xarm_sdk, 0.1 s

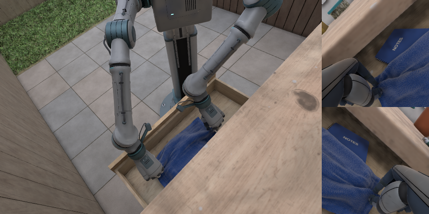R 706 -234 45, -6 -6 -100, 81 58 -8, 0, tips 16 45 121, 16 61 122, 7 34 72, -8 29 64, -17 31 56. L 572 6 46, -7 -5 -100, -81 -58 8, 0, tips 16 -45 122, 16 -61 122, 7 -34 72, -8 -29 64, -17 -31 57. Camera 938 -114 799, -57 -8 -82, 12 98 -17
right.set_servo_cartesian([705.8, -233.8, 45.3, -175.3, 0.6, 125.8])
right.set_gripper_position(0)
right.move_thumb(16.3, 45.1, 121.3)
right.move_index(16.0, 60.6, 121.8)
right.move_middle(6.9, 33.9, 71.8)
right.move_ring(-7.5, 29.0, 63.9)
right.move_little(-16.8, 30.9, 56.3)
left.set_servo_cartesian([571.6, 6.5, 45.7, 175.4, 0.1, -54.5])
left.set_gripper_position(0)
left.move_thumb(16.1, -45.0, 121.9)
left.move_index(15.9, -61.2, 122.0)
left.move_middle(7.0, -34.2, 72.3)
left.move_ring(-7.7, -28.9, 64.3)
left.move_little(-16.9, -30.9, 56.7)

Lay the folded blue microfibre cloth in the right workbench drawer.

right.set_servo_cartesian([707.6, -232.9, 46.1, -175.8, 0.6, 125.7])
right.move_thumb(18.2, 65.3, 110.7)
right.move_index(19.0, 42.4, 115.8)
right.move_middle(7.3, 33.6, 70.6)
right.move_ring(-7.8, 29.3, 62.7)
right.move_little(-16.1, 30.9, 56.7)
left.set_servo_cartesian([572.5, 7.6, 46.2, 176.5, -0.1, -54.5])
left.move_thumb(18.3, -67.9, 109.9)
left.move_index(19.1, -41.0, 115.0)
left.move_middle(7.4, -33.4, 70.7)
left.move_ring(-7.9, -29.2, 63.0)
left.move_little(-16.3, -30.5, 58.0)
